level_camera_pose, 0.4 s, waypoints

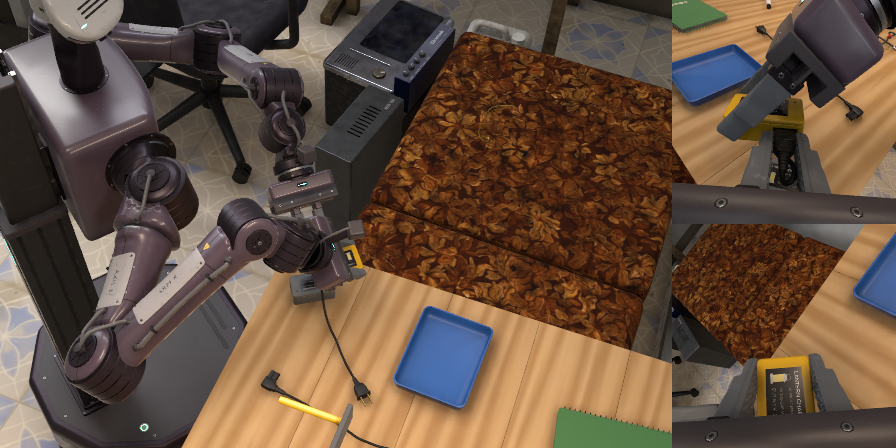R 25 1273 913, 48 76 43, 34 29 -90, 45. L -32 1268 935, 30 52 -80, -93 -4 -37, 19. Camera 1386, 0 79 61, 100 0 0
R506818478548576543534529410045 L492817484530552420407496463019

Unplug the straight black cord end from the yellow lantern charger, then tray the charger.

R507818477548576543535528411035 L491816487528553420407496464000
